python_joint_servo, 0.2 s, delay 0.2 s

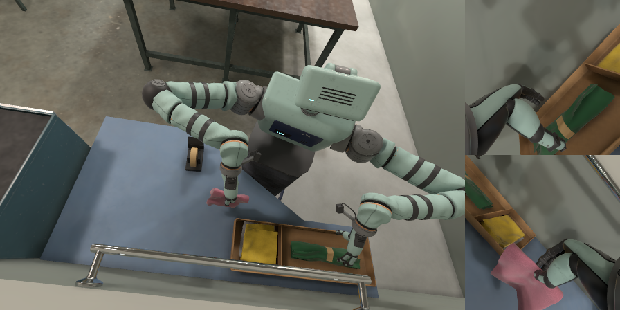R joints 107 79 -65 136 106 -90 94, 460 -139 187, -4 -2 -100, 95 32 -5, 1, tips 11 34 103, 18 48 104, 4 48 105. L joints 92 98 -64 142 96 -96 117, 461 274 142, 0 0 -100, -96 -27 0, 74, tips 13 4 104, 18 -82 106, 4 -83 105. Torso joints 121. Base. Camera 658 -135 875, -44 -7 -90, -37 92 11
right.servo_j([1.863, 1.386, -1.140, 2.368, 1.854, -1.577, 1.632])
right.gripper.move(0.001)
right.move_thumb(0.011, 0.034, 0.103)
right.move_index(0.018, 0.048, 0.104)
right.move_middle(0.004, 0.048, 0.105)
left.servo_j([1.601, 1.713, -1.120, 2.483, 1.673, -1.676, 2.035])
left.gripper.move(0.074)
left.move_thumb(0.013, 0.004, 0.104)
left.move_index(0.018, -0.082, 0.106)
left.move_middle(0.004, -0.083, 0.105)
torso.move(0.121)
base.move(0.000, 0.000, 0.000)

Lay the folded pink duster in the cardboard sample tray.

right.servo_j([1.999, 1.198, -1.221, 2.371, 1.938, -1.697, 1.894])
right.gripper.move(0.000)
right.move_thumb(0.015, 0.045, 0.099)
right.move_index(0.017, 0.042, 0.102)
right.move_middle(0.004, 0.044, 0.102)
left.servo_j([1.601, 1.714, -1.119, 2.483, 1.673, -1.674, 2.034])
